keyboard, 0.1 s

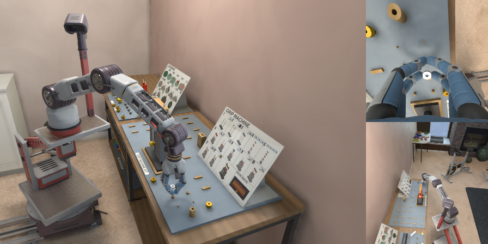R -12 728 851, 0 100 0, -97 0 -24, 0, tips 18 -6 146, 18 6 147, -18 16 147, -18 -17 147. Base. Camera 798, 2 44 90, 100 -4 0

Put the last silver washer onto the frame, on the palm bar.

> a3 r21 w10 q1
